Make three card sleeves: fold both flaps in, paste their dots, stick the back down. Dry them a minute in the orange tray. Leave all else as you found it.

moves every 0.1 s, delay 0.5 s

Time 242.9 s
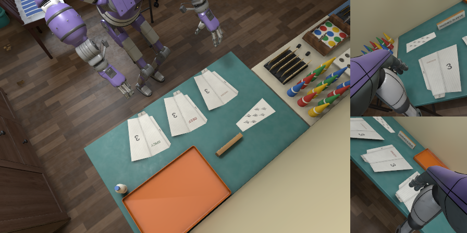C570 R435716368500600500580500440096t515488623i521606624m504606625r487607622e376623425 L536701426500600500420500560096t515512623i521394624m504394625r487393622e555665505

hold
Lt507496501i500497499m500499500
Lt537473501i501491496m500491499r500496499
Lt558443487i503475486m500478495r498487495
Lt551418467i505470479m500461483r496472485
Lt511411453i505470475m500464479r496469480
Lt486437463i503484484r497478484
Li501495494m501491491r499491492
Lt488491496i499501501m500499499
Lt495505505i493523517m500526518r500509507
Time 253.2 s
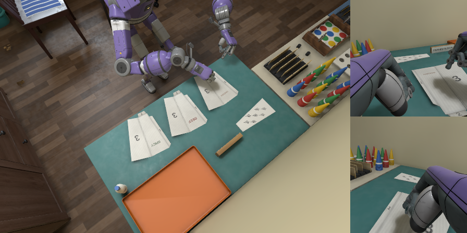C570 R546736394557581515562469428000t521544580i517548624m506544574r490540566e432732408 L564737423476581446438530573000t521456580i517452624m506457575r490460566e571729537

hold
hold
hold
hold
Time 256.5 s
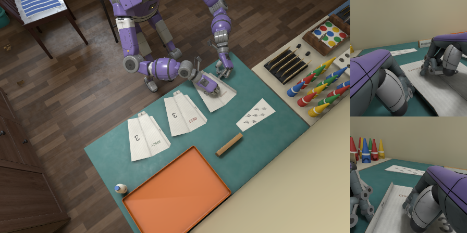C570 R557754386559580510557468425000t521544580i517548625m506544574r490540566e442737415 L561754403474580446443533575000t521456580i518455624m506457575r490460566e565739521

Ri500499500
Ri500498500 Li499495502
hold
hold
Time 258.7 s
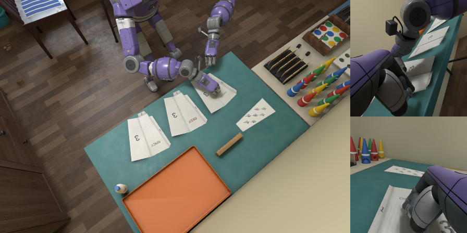C570 R557752385558581511557469424000t521544580i517547624m506544574r490540566e443736414 L541747421511589457534537586000t521456580i518452625m506457575r490460566e579721528

hold
hold
R496501494500491500500 L500493495499489511500
R492500489500485500500 L502487490498478522500
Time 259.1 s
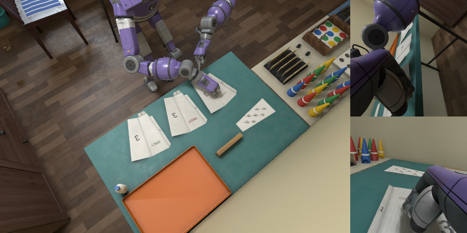C570 R557752385558581511557469424000t521544580i517547624m506544574r490540566e443736414 L536751422523585454561525575000t521456580i518452625m506457575r490460566e581718524

R492499488500489500500e489477481 L511489488497473527500
Re495489491 L522495488496473527500
R499500500501499500500 L530499490496474526500
L533500490496473526500
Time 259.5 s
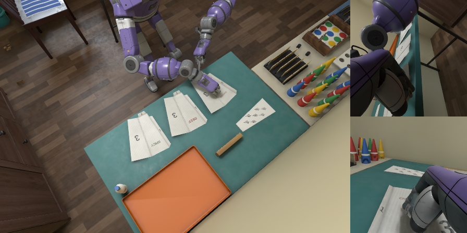C570 R557752385557581513561469427000t521544580i517546624m506544574r490540566e442735413 L535749422521586454556528578000t521456580i518452625m506457575r490460566e580719524

L533501490496473526500
L533502490497473526500
L531504490497475525500
L527507489497477522500e483517494
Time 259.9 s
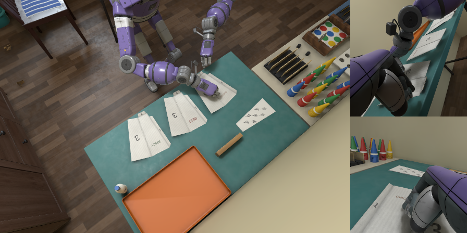C570 R555752383556581519568469433000t521544580i517546624m506544574r490540566e439729408 L543747417504589456508544589000t521456580i518452625m506457575r490460566e575728526

L520512488497480519500e483516491
L515514488498483515500
L508511492499490509500
hold
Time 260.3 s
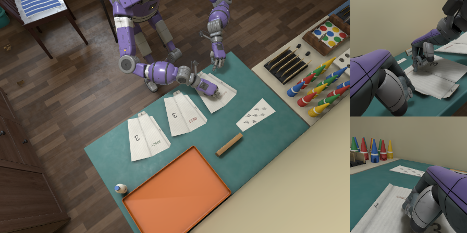C570 R555752383556581520568469433000t521544580i517546624m506544574r490540566e439729408 L556747412488586450458541581000t521456580i518452625m506457575r490460566e569736527

hold
hold
R500508501 L499505498
R500515501 L498509497
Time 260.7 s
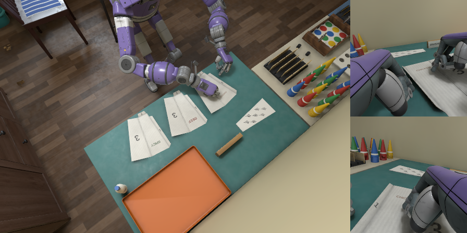C570 R555752383556581520568469433000t521544580i517546624m506544574r490540566e439729408 L562752408481581444432531567000t521456580i518452625m506457575r490460566e563742524

R500513501 L497508496
L497504496
R500509501i500502501 L497502495i499499500
L497501495
